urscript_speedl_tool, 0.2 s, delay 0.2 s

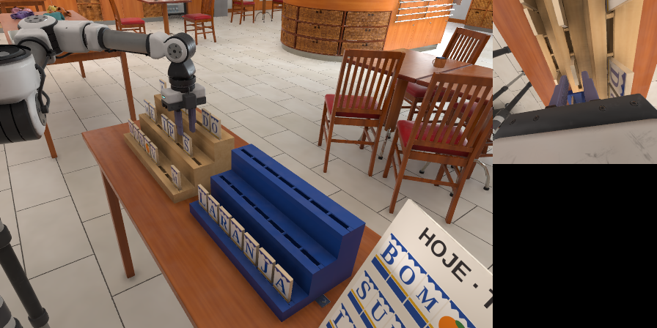R -160 421 866, 0 100 0, 82 0 57, 26. Base. Camera 592, 1 52 85, 100 -2 0

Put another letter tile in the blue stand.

speedl(in_tool([-0.003, 0.000, 0.105, 0.00, 0.00, 0.02]), a=5)
rq_move(194)
set_base([0.000, 0.000, 0.00])
